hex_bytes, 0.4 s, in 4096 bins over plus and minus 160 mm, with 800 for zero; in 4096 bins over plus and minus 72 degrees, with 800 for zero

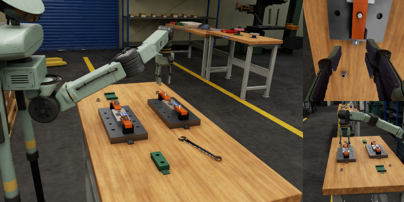R 76 412 1400, 0 100 1, -93 1 -38, 44. Base. Camera 540, 1 35 94, 100 -3 0

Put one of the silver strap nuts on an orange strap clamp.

800800800800800800A269E3A098DC
